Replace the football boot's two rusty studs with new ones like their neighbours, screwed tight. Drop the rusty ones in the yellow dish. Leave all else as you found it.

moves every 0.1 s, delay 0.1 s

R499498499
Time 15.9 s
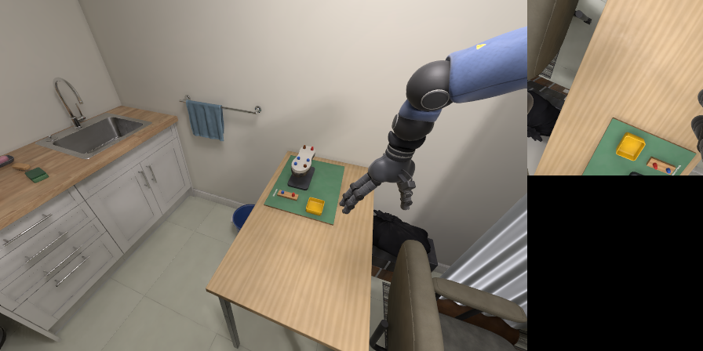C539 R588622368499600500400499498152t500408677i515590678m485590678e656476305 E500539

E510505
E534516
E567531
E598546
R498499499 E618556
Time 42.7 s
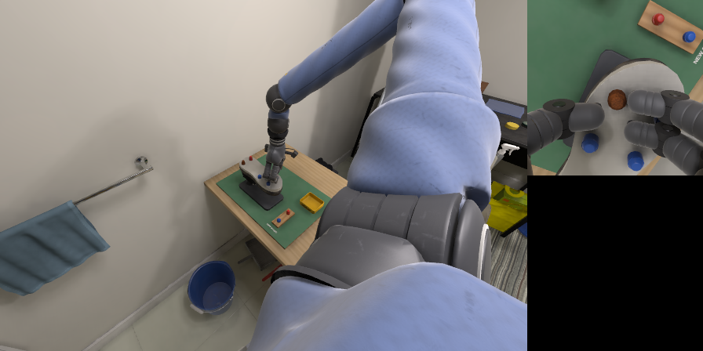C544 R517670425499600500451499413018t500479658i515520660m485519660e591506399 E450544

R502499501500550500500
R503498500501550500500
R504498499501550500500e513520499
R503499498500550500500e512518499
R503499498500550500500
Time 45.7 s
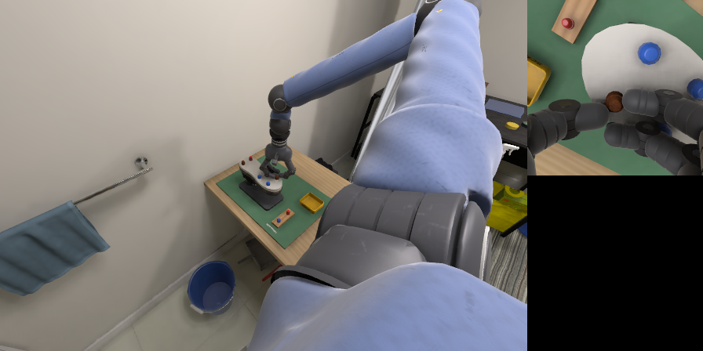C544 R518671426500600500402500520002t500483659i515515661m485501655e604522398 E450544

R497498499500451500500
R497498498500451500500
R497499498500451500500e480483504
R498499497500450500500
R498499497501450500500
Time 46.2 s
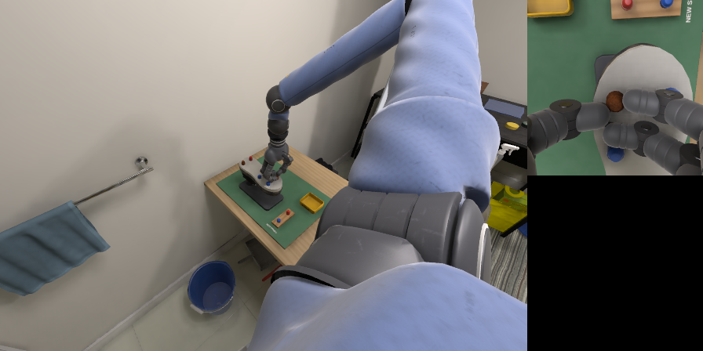C544 R517671426500600500426500433002t500484660i515516661m485500655e594511399 E450544

R499499497501450500500
R499499496500450500500t500513492i500483492m500499500e480484502
R500499496500451500500e479482501
R500499496501450500500
R501499496501450500500
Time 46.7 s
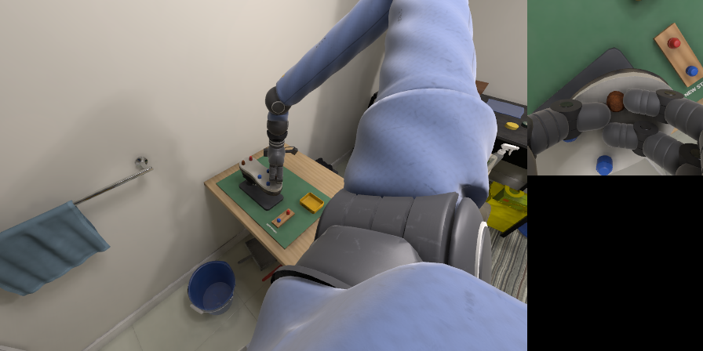C544 R516671424500600500511500401001t500484660i515516662m485500655e584501399 E450544

R502499497500451500500
R503499497500451500500
R503499498501450500500e479486500
R503499498501450500500
R504499499501450500500
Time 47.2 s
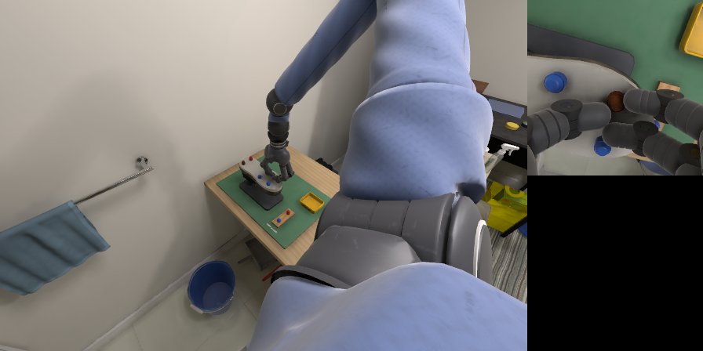C544 R517671422500600500587500451001t500484660i515516662m485500655e574492399 E450544

R504499500500450500500e479490500
R504499501500451500500e476490501
R504499501500451500500e477492501
R503500502501450500500e478493500
R503500503501450500500
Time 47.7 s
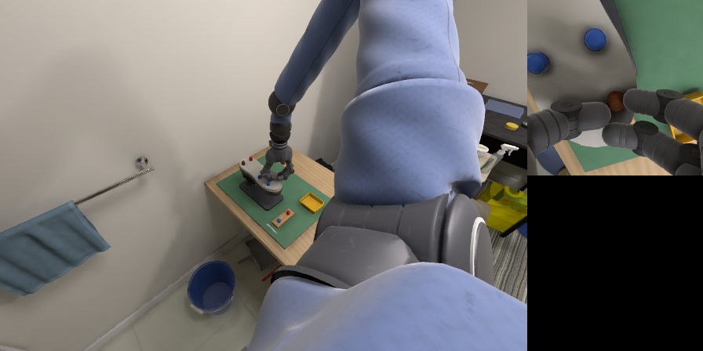C544 R519671422500600500591500542001t500484660i515516662m485500655e561484398 E450544

R503499503500450500500
R502500504500454500500e475496502
R501500503500461500500
R500500503500471500500
R500500502500485500500
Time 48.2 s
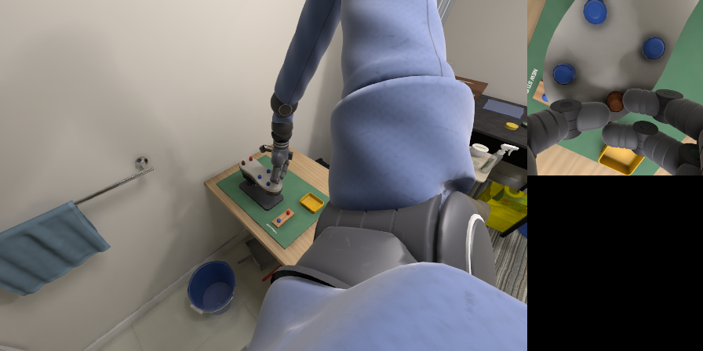C544 R521671424500600500530500596001t500484660i515516662m485500655e549480397 E450544

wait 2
Rt500511493i500485493
Rt500505497i500494497
Rt500499500i500501500m500501500
Rt500498500i500502500m500502500
Rt500497500i500504500m500504500
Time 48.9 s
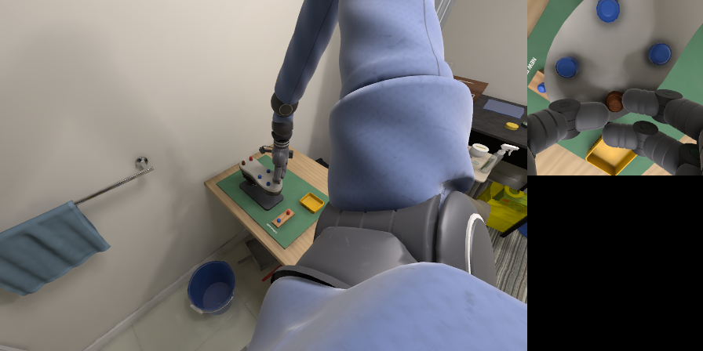C544 R521671424500600500521500598002t500483660i515515661m485500655e547479397 E450544

Rt500496500i500505500m500505500
R500498498t500494499i500506499m500514502
Ri500502499m500514504
Rt500500499i500500499m500512504
Ri500498499
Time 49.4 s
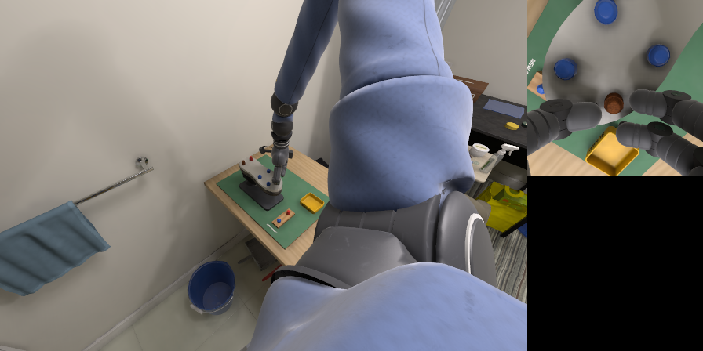C544 R520671424500600500522500598017t500477659i515521661m485512657e547479396 E450544

Rm500504501
Rm500502501
R500498499500501500500t500501500
R500497498500512500500e516507503
R499495497500526500500e538513503
R499496496500538500500e540516503
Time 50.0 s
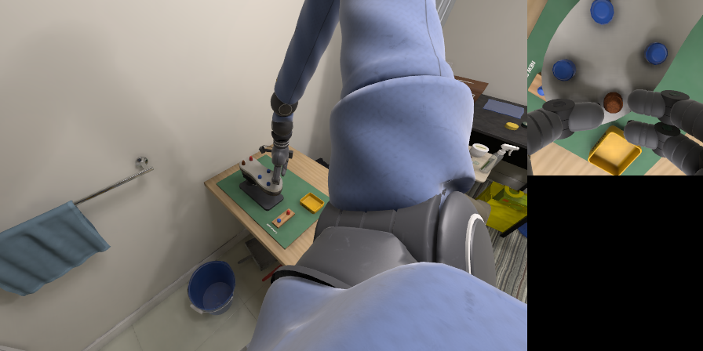C544 R521671424500600500529500596018t500479659i515520660m485519660e550480396 E450544

R499498496500546500500e530516504
R498498496500549500500e524515504
R496498496500549500500
R496499497500549499500
R497499498500550500500
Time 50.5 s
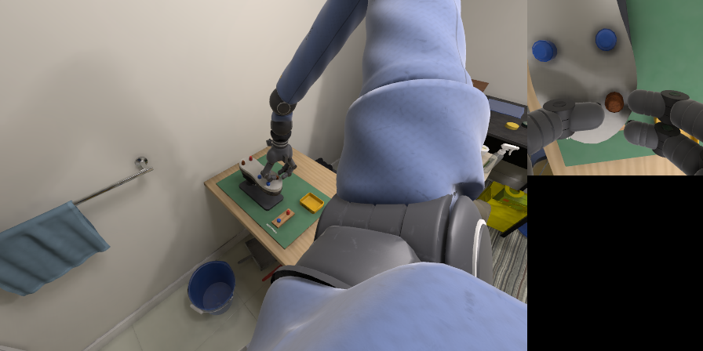C544 R519670423499600500591501542018t500479659i515520660m485519660e567486397 E450544

R497498499500550500500e521517503
R497498499500549500500
R497498499500549500500
R497499500500550500500
R497499501500550499500e514519504
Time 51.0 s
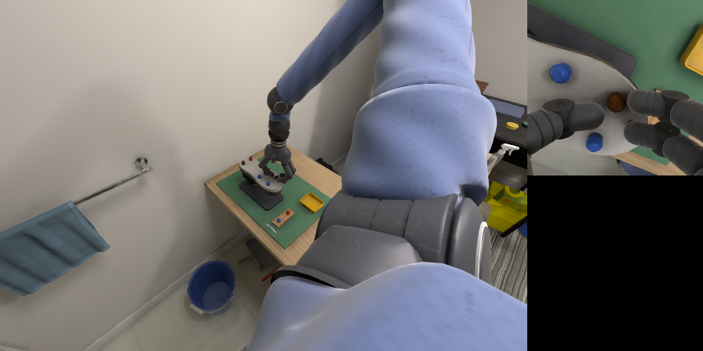C544 R517670423499600500587500451018t500479659i515520660m485519660e579494398 E450544

R498498501500550499500
R498498501500550500500
R499499501501549500500e517518501
R500499502501549500500
R501498502500550500500
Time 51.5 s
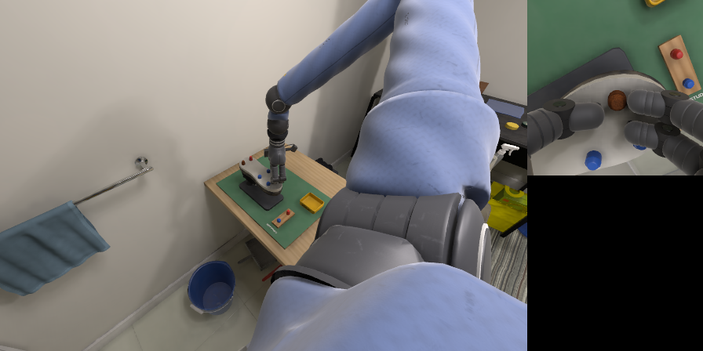C544 R516670424499600500510500401018t500479659i515520660m485519660e588504399 E450544

R501498502500550500500
R502499501500550500500
R502499501500549500500e513519500
R502498501500549500500
R502498500500550500500
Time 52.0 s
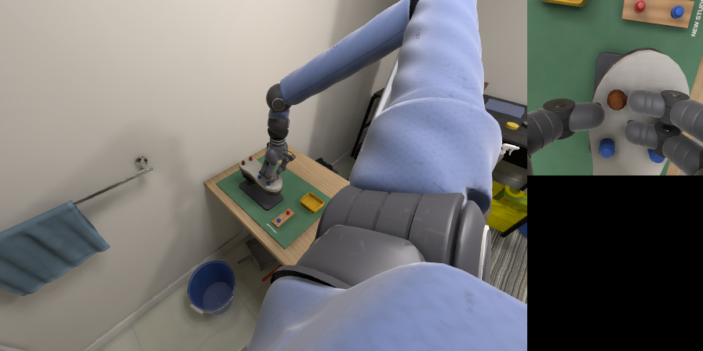C544 R517670426500600500425500434018t500479659i515520660m485519660e598514398 E450544

R503498499500550500500
R504499498500550500500
R504499498500550500500
R503499498500549500500
R503498497500549500500
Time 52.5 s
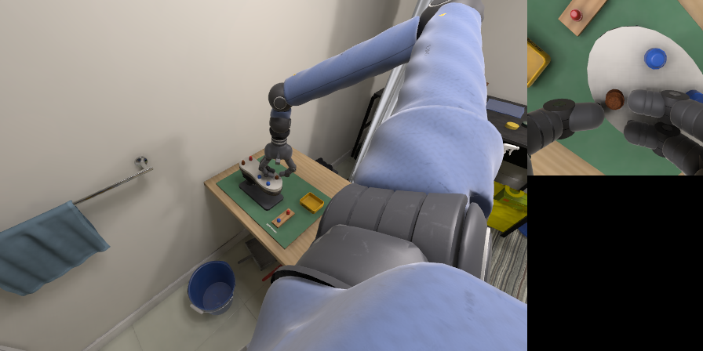C544 R519670426499600500403499522018t500479659i515520660m485519660e606525397 E450544

R503498496500549500500
R502499496500547500500
R502501496500541499500
R501502496500533500500
R500500497500518500500
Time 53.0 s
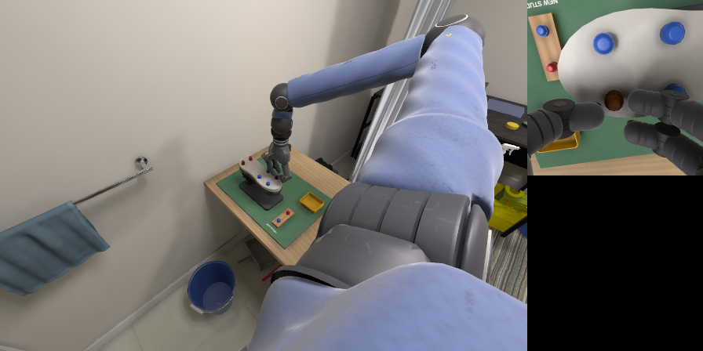C544 R520670425500600500455500589018t500479659i515520660m485519660e612534395 E450544

R500499498500506500500
hold
hold
R501498498500499500500t500505500i500495500m500495500
R501498498500498500500
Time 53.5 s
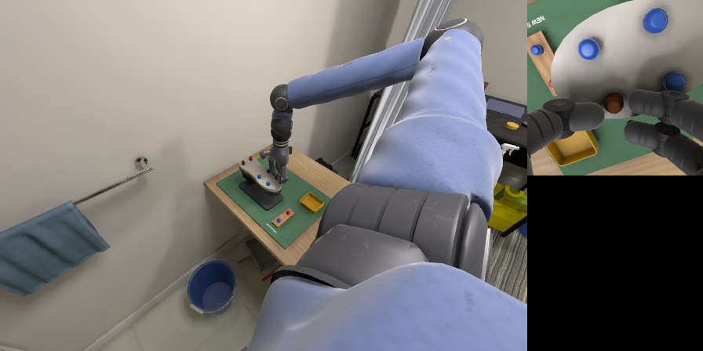C544 R520671425500600500471500596018t500479659i515520660m485519660e612536395 E450544

Rt500505500i500495500m500495500
Rt500499500i500495500m500495500
R499498499500499500500i500499500m500495500
Ri500500499m500495500
R500499499500496500500m500495500
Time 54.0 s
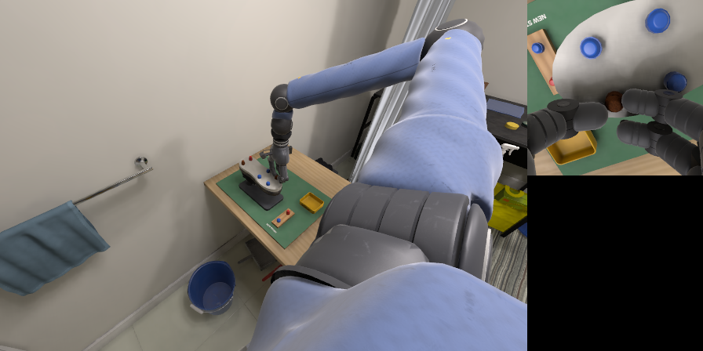C544 R520671425500600500469500595009t500482659i515515661m485512660e612536395 E450544

R501499499500491500500t500505497i500495498m500498498
R500498499500483500500t500510495i500492497m500495496
R499498500500474500500t500502499i500499500m500499500
R499498501500464500500t500506497i500495498m500496500
R498498501500457500500t500510494i500492495m500494498e488482504
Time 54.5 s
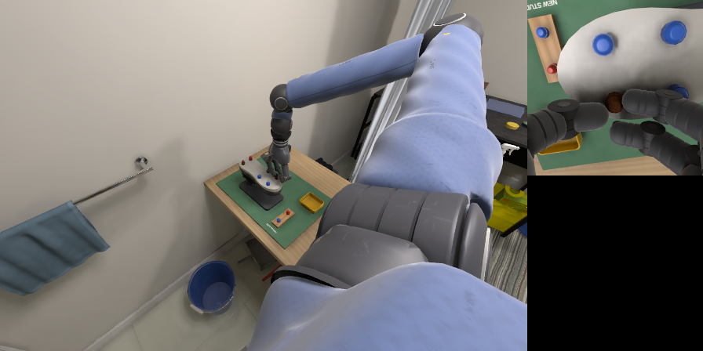C544 R520671425500600500446500584005t500483659i515515660m485506658e610533396 E450544

R498498501501453500500t500512493i500490495m500493496
R497498501501451500500i500490494
R497498500500451500500t500513493i500488494m500496498
R496498500500451500500i500487494
R496498499500450500500i500486494
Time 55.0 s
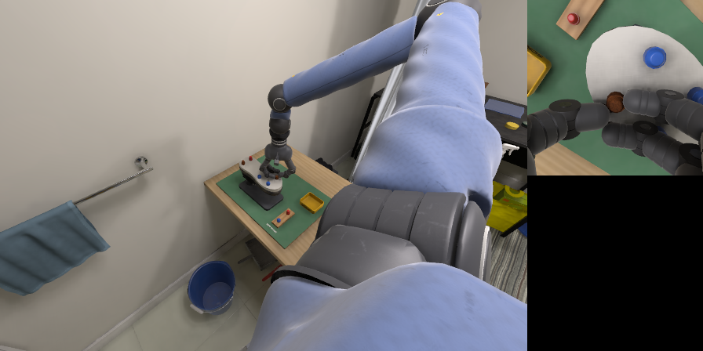C544 R518671426500600500401500511001t500484659i515516660m485499655e604523398 E450544

R496498498500450500500m500498500e483482504
R497499498500451500500e484482503
R497499497500451500500
R497499497500450500500t500513492i500485492m500498499
R498499496500450501500
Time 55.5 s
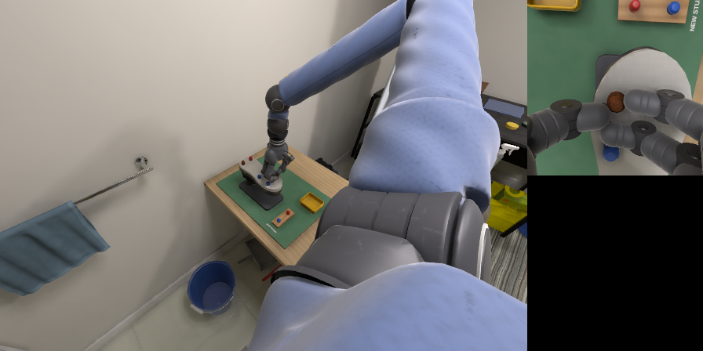C544 R517671426500600500433500426000t500484659i515516661m485498656e595512399 E450544

R499499496500451501500e485485501
R500499496500451500500
R500499495501450500500
R501499495501450500500
R502499496500450500500e482486501
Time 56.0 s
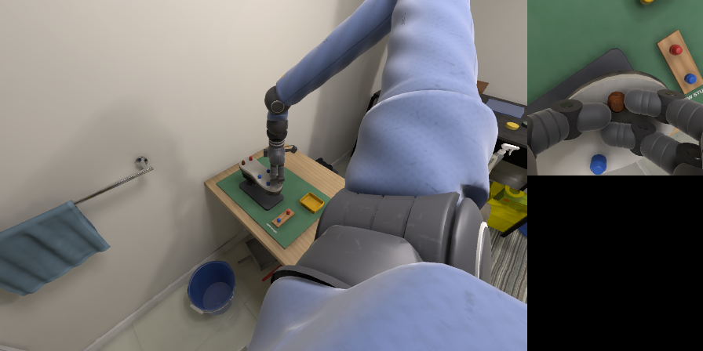C544 R516671424500600500521500402000t500485659i515517661m485498656e586502399 E450544

R502499496500451500500e481486501
R503499497500450500500e482488501
R504499497500450500500
R504499498500451500500e481488500
R504499499500450500500e479488500
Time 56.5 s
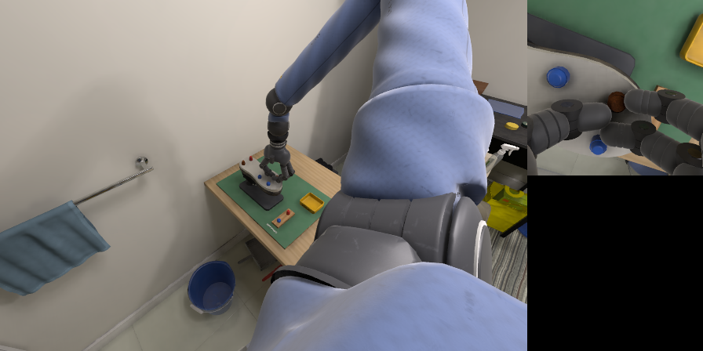C544 R517671422500600500592500460000t500485659i515517661m485498656e576493399 E450544

R504499500500450500500e480489500
R504499501500451500500e480490500
R504499502500451500500e478491500
R504499502500450500500e477493501
R503499503500450500500e477493501
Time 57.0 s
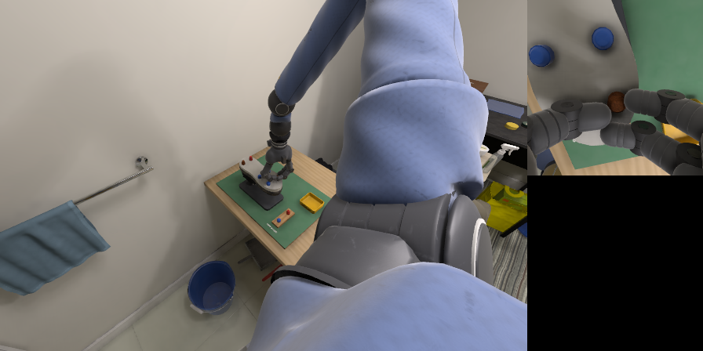C544 R519670422500600500586500551000t500485659i515517661m485498656e564485398 E450544

R503499504500454501500
R502499504500461500500e480496501
R501499503501471500500e482497501
R500499502501485500500
hold
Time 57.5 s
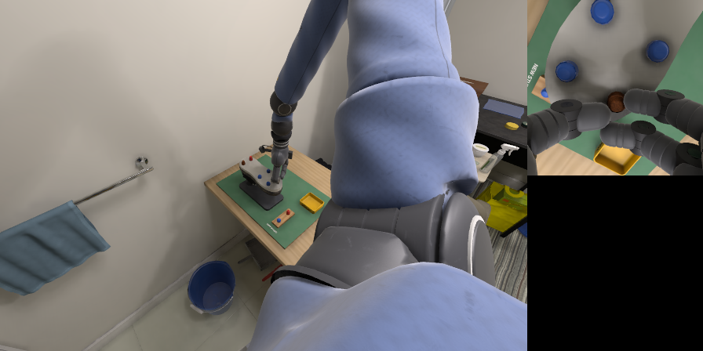C544 R520671424500600500525500597000t500485659i515517661m485498656e552481397 E450544

Rt500513493i500484492m500498499
hold
Rt500508496i500490495
Rt500501499i500498499m500500499
Rt500499500i500501500m500501500
Rt500497500i500503500m500503500
Rt500496499i500505500m500504500
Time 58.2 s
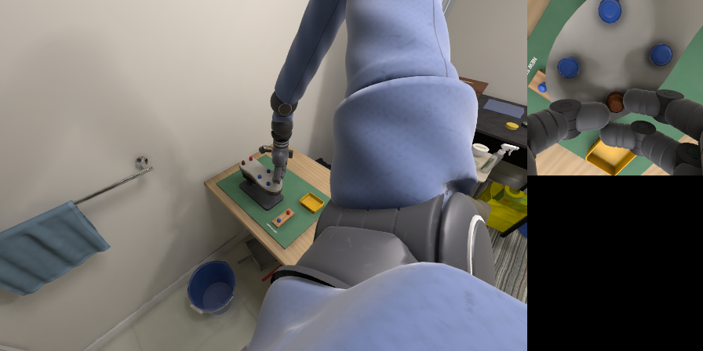C544 R520670424500600500521500598001t500483660i515516661m485498656e552480397 E450544

Rt500494499i500507500m500510501
Rt500494499i500504499m500517503
Rt500499499i500500499m500516503
Rt500501500i500497499m500511503
Rt500502500
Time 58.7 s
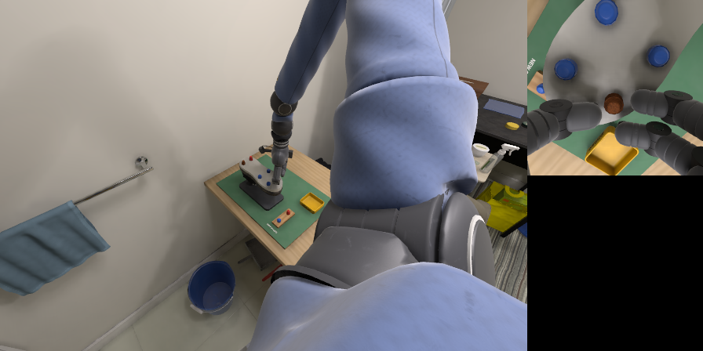C544 R520671424500600500522500598019t500477659i515522660m485514658e552480396 E450544

hold
Rt500501500
R500498498500506500500m500501500
R500496497500519500500
R499496497500532500500
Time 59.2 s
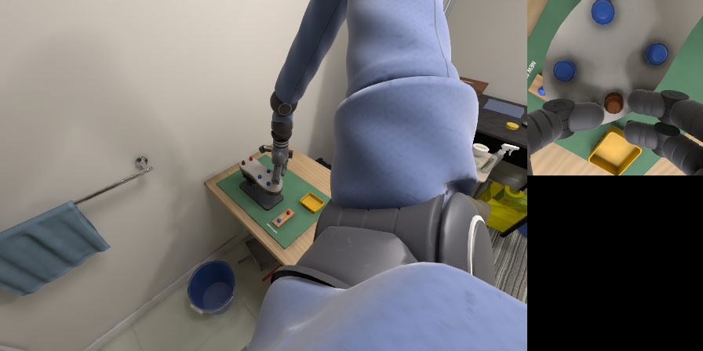C544 R521670424500600500529500596017t500479659i515519660m485519660e553480397 E450544

R498497496500542500500
R498498496500548500500e523513504
R498498496500550500500e522514504
R496498497500549500500e522515503
R496499498500550500500e522518504
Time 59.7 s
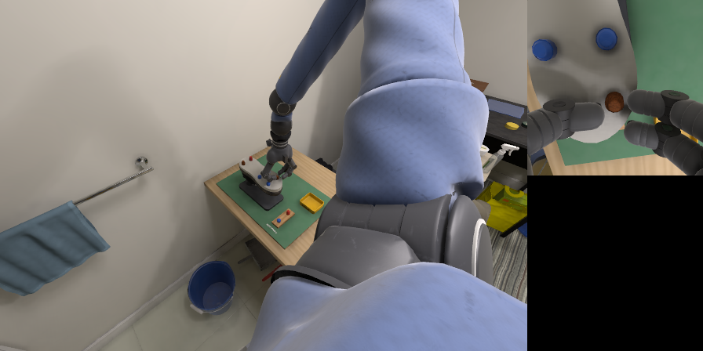C544 R519670422500600500591500542018t500479659i515519660m485519660e564485397 E450544

R496499498500550500500e522518504
R497498499501550500500e520518504
R497498499501549500500
R497498500500549500500
R497499500500550500500
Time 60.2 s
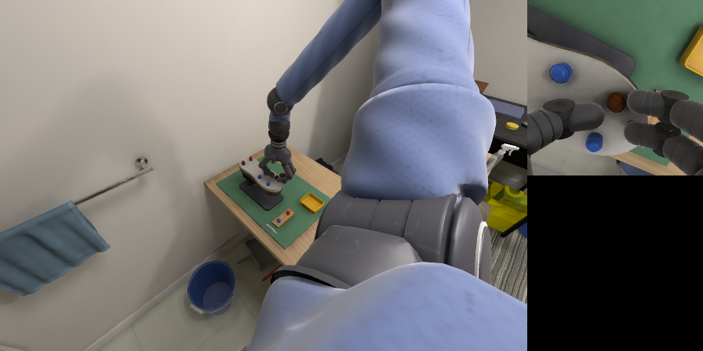C544 R517670423499600500587501451018t500479659i515519660m485519660e576493398 E450544

R498499501500550500500e515519503
R498498501500549500500
R498498501500549500500
R500498502500550499500
R501498502500550500500
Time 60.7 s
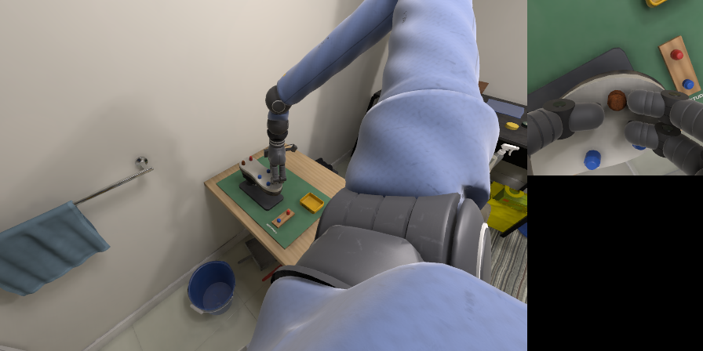C544 R516670424500600500511500401018t500479659i515519660m485519660e587502399 E450544

R501499502500549500500
R501499502500550500500e513519501
R502499501500550499500
R502498500500549499500
R503498500500549500500
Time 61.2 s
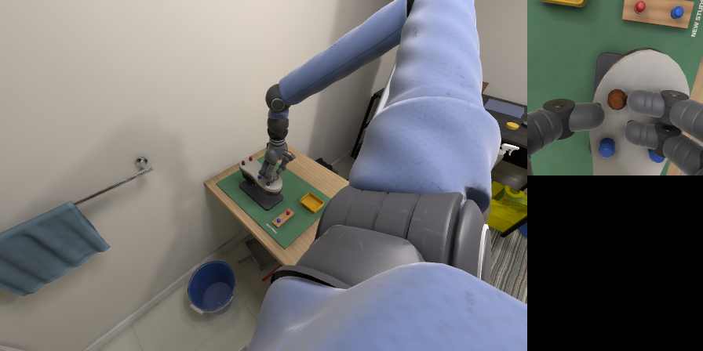C544 R517670426500600500425500433018t500479659i515519660m485519660e595512399 E450544

R503498500500550500500
R504499499500550500500
R503499498500550500500
R503499498500549499500
R503498497500549499500e510516498
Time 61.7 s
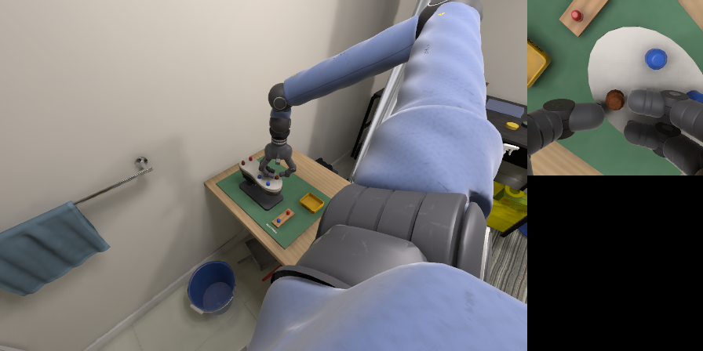C544 R518670426499600500402500522018t500479659i515519660m485519660e605524397 E450544

R502498497501549500500
R503498496501548500500
R503499496500544500500
R502501496500539500500
R501502497500526500500
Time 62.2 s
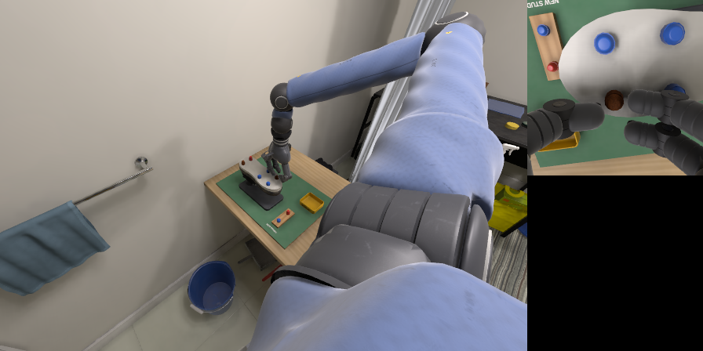C544 R520670425500600500455500589018t500479659i515519660m485519660e611533395 E450544

R500500498500511500500
hold
R500498498
Rt500501500i500499500
Rt500505500i500495500m500495500
R500498498500499499500
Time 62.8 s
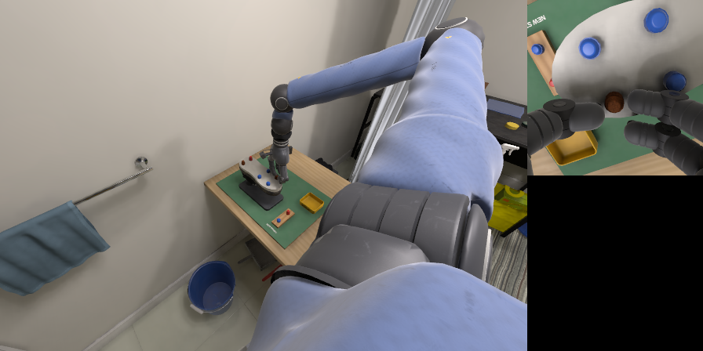C544 R520671425500600500471500596017t500480659i515519660m485519660e612535395 E450544

Rt500504500i500495500
R499498499500499500500t500499500i500495500m500495500
Ri500500499m500495500
Ri500500499m500495500
R501499498500497500500m500495500
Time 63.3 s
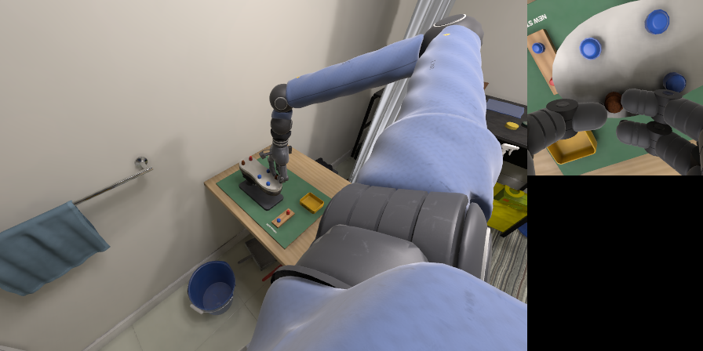C544 R520671425500600500469500595009t500481659i515515660m485511660e611534396 E450544

R500498498500493500500t500503498i500498499m500499499
R500498499500487500500t500508496i500494497m500497497
R499498500500478500500t500511494i500490496m500494496
R499499501500468500500m500495497
R498499501501459500500t500511494i500489495m500496498
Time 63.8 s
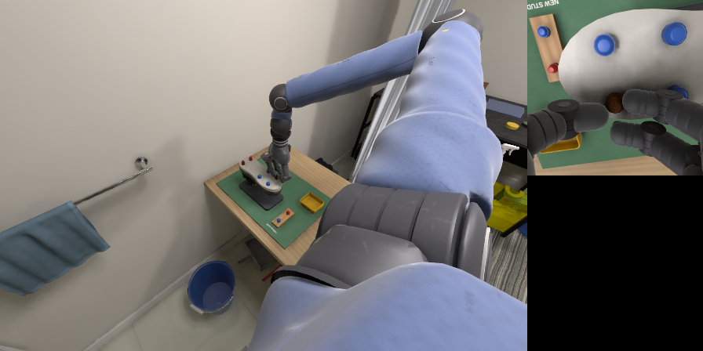C544 R520671425500600499445501583005t500483658i515516660m485505657e610532396 E450544

R498499501501454500500m500498499
R497499501500452500500t500513493i500487494m500497499
R497499501500450500500
R496499500500450500500e485482504
R496499500500450500500e483481504
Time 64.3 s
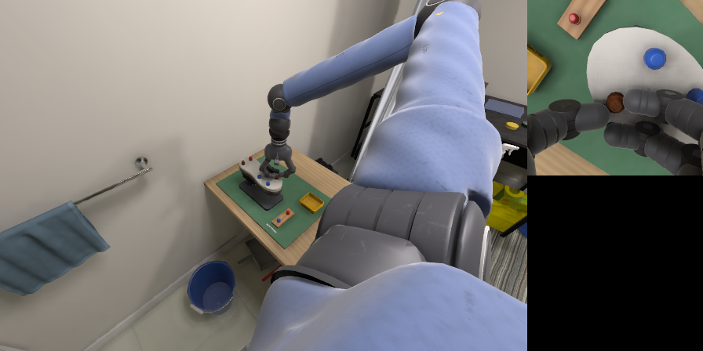C544 R518670426500600500400500509002t500484659i515516661m485501655e604523398 E450544

R496499499500450500500e483482504
R496499498500450500500e485483503
R496499498500450500500e484484503
R497499497500451500500e485484502
R497499496500451500500
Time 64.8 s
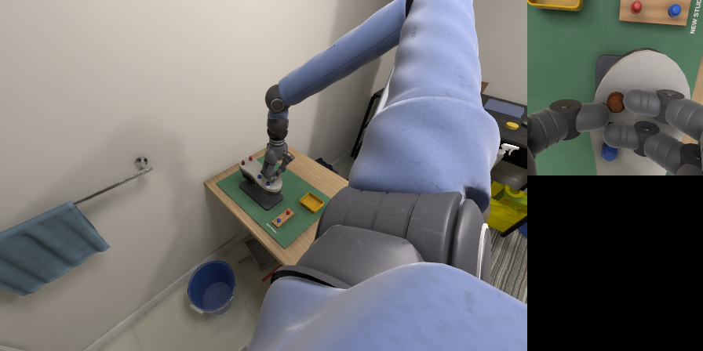C544 R517670426501600500434500425002t500484659i515516661m485501655e595512399 E450544

R498499496500450500500
R498499496500450501500e482486502
R499499495500450501500
R500500495500450500500
R501500495500450500500
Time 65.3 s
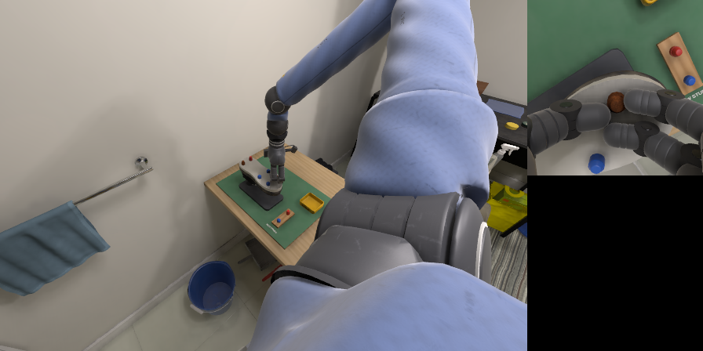C544 R516671424500600500523500403002t500484659i515517661m485501655e586502399 E450544

R501500496500450500500e483485500
R502500496500451500500e481486500
R503500496500451500500e481487500
R503500497500450500500t500510493i500484492e482489501
R504500498500450500500
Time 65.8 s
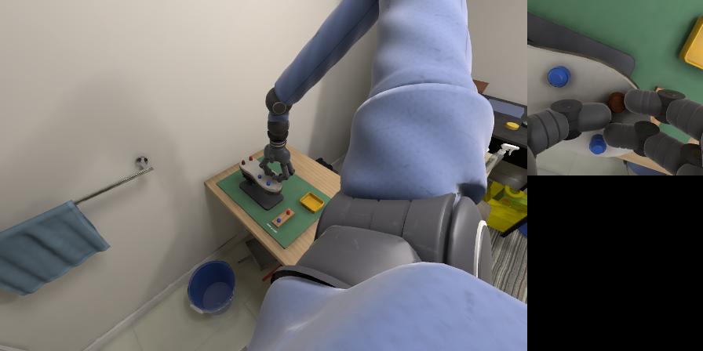C544 R517670423501600500592499462001t500485659i515517661m485501655e575493399 E450544

R504500498500451501500e480490500
R504500499500450501500
R504500500500450500500
R504500501500450500500
R503500502500451500500
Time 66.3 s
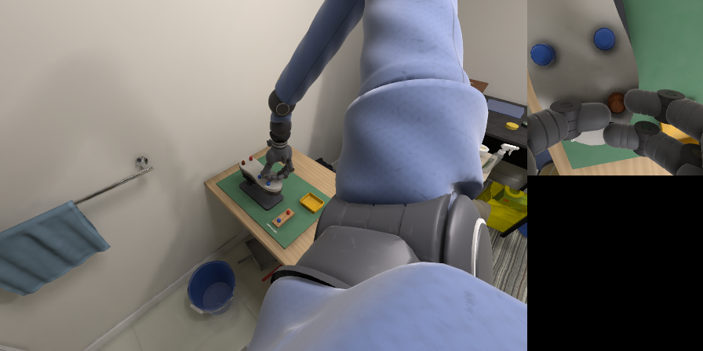C544 R519670423500600500585500553002t500485659i515517661m485501655e564485398 E450544

R503500503500452500500e473494501
R502500503500457500500
R501500502500466499500
R501500502500480499500
R501500501500493500500
